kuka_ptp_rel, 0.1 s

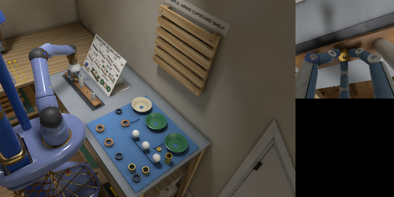R joints -81 53 -42 80 37 61 166, 367 456 50, 0 0 -100, -68 -73 0, 20, tips 0 -19 146, 16 9 146, -16 8 146. Torso joints 515. Base. Camera -52 -881 1200, 46 54 -70, 81 -58 8

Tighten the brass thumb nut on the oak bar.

PTP_REL {A1 0.00, A2 0.10, A3 0.00, A4 -0.07, A5 0.05, A6 0.01, A7 0.29}
GRIP(21.1)
SET_thumb({thumb_x 0.0, thumb_y -2.2, thumb_z 0.5})
SET_index({index_x 2.6, index_y 1.6, index_z 0.6})
SET_middle({middle_x -2.3, middle_y 1.6, middle_z 0.6})
